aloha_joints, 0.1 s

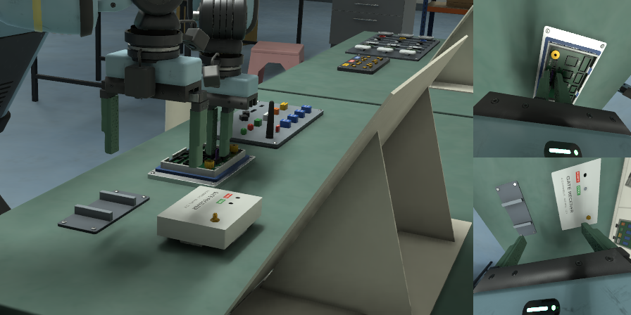R joints 133 39 -96 78 -83 92 -54, 610 -268 114, 1 0 -100, 100 5 1, 109. L joints 129 6 -102 71 -80 81 -23, 572 -3 44, 0 -1 -100, -100 -6 0, 12. Torso joints 327. Base. Camera 1104 -1095 412, -39 87 -30, 90 43 5
[2.253, 0.108, -1.780, 1.244, -1.398, 1.416, -0.400, 0.11, 2.318, 0.680, -1.676, 1.366, -1.441, 1.600, -0.940, 0.99, 0.327, 0.000, 0.000, 0.000]

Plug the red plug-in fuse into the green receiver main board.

[2.274, 0.112, -1.765, 1.246, -1.385, 1.438, -0.403, 0.11, 2.318, 0.680, -1.676, 1.367, -1.441, 1.601, -0.939, 0.99, 0.327, 0.000, 0.000, 0.000]
